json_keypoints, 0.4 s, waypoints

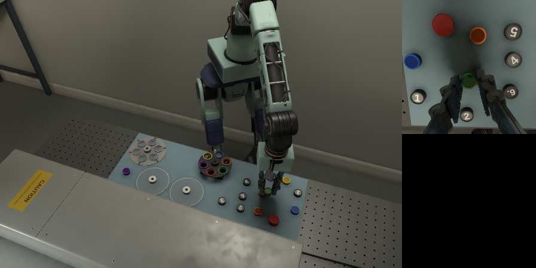R 609 -132 52, 1 0 -100, -36 -93 -1, 24. Camera 1124 -484 941, -66 18 -73, 29 96 -2
{"arm": {"points": [607.7, -132.4, 172.4, 617.2, -111.6, 52.5, 601.1, -153.0, 52.3]}}

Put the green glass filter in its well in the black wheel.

{"arm": {"points": [526.4, -203.6, 191.3, 532.9, -187.4, 71.4, 522.1, -219.3, 71.3]}}
